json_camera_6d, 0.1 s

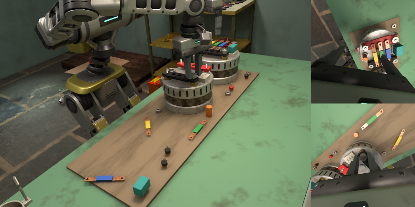R 118 -96 805, 10 85 52, -86 34 -38, 26. L 220 -308 1058, 10 85 51, 39 44 -81, 110. Base. Camera 1338, -10 -85 -52
{"right": {"position": [0.118, -0.096, 0.805], "rotation": [0.500, 0.410, -0.763, -0.860, 0.341, -0.381], "gripper": 0.026}, "left": {"position": [0.220, -0.308, 1.058], "rotation": [0.913, -0.286, 0.291, 0.395, 0.439, -0.807], "gripper": 0.110}, "base": [0.000, 0.000, 0.000]}

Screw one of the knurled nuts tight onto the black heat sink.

{"right": {"position": [0.118, -0.096, 0.805], "rotation": [0.834, 0.214, -0.508, -0.542, 0.486, -0.685], "gripper": 0.026}, "left": {"position": [0.220, -0.308, 1.058], "rotation": [0.913, -0.286, 0.291, 0.395, 0.439, -0.807], "gripper": 0.110}, "base": [0.000, 0.000, 0.000]}
